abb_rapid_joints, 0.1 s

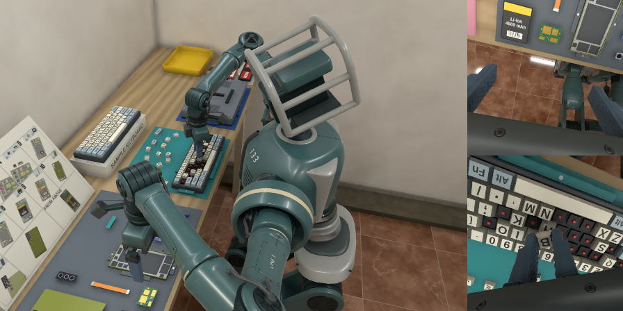R joints 120 51 -118 129 -78 76 39, 345 -187 54, 0 0 -100, -54 84 0, 18. L joints 10 111 18 125 -57 99 -141, 289 344 205, 0 0 -100, 0 -100 0, 110. Torso joints 263. Base. Camera 35 795 887, 14 -76 -64, -97 -22 4
T_ROB_R: MoveAbsJ [120.3,50.8,-118.1,128.9,-77.6,75.7,39.1], vmax, fine, tool0;
T_ROB_R: g_MoveTo 17.6;
T_ROB_L: MoveAbsJ [9.7,111.0,17.8,124.6,-56.7,99.3,-141.1], vmax, fine, tool0;
T_ROB_L: g_MoveTo 110.0;
Set_torso [262.9];
Set_base [0.0,0.0,0.0];

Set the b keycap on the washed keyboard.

T_ROB_R: MoveAbsJ [122.0,49.8,-119.2,132.2,-77.3,74.2,65.5], vmax, fine, tool0;
T_ROB_R: g_MoveTo 13.7;
Set_base [0.0,-0.2,0.0];
